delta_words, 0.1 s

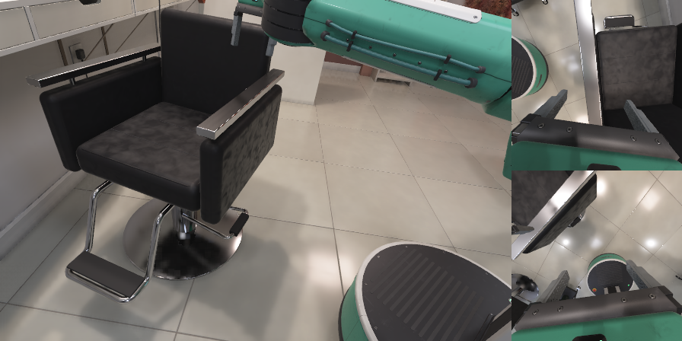R 261 56 822, 0 100 0, 78 0 62, 110. L 8 182 825, -11 98 -14, -80 0 60, 110. Camera 1037, 6 59 81, 99 -10 0

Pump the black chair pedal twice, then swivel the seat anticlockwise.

R right 0 tipaway 0 L left 1 near 1 tipaway 0
